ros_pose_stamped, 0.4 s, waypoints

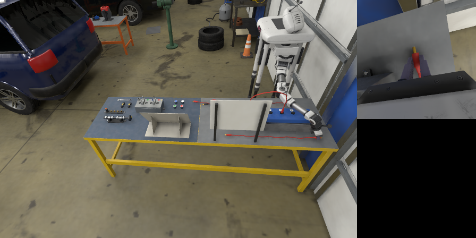R 904 193 23, 0 41 -91, 100 -1 -1, 16. Base. Camera 2075 -694 1356, -70 -16 -69, -13 99 -10
pose: {position: {x: 0.9041, y: 0.1928, z: 0.0232}, orientation: {x: -0.695, y: -0.688, z: -0.145, w: 0.150}}
gripper: {position: 0.0164}
base: {forward: 0.0000, left: 0.0000, turn_left: 0.000}

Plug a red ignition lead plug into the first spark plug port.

pose: {position: {x: 0.9077, y: 0.1766, z: 0.1623}, orientation: {x: -0.622, y: -0.780, z: -0.062, w: -0.031}}
gripper: {position: 0.0000}
